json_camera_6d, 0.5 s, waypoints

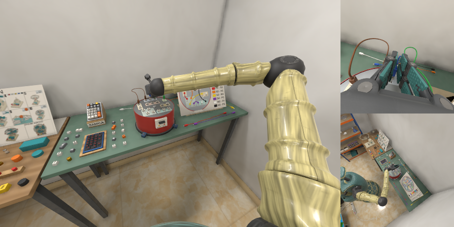R -139 -155 755, -36 -13 92, 92 -22 33, 10. Base. Head -18 34. Camera 496, 0 -83 -56
{"arm": {"position": [-0.139, -0.155, 0.755], "rotation": [-0.159, -0.966, -0.202, 0.919, -0.220, 0.326], "gripper": 0.010}, "base": [0.000, 0.000, 0.000], "head": [-0.313, 0.593]}

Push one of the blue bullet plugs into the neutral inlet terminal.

{"arm": {"position": [-0.143, -0.146, 0.773], "rotation": [-0.159, -0.966, -0.202, 0.919, -0.220, 0.326], "gripper": 0.008}, "base": [0.000, 0.000, 0.000], "head": [-0.313, 0.593]}
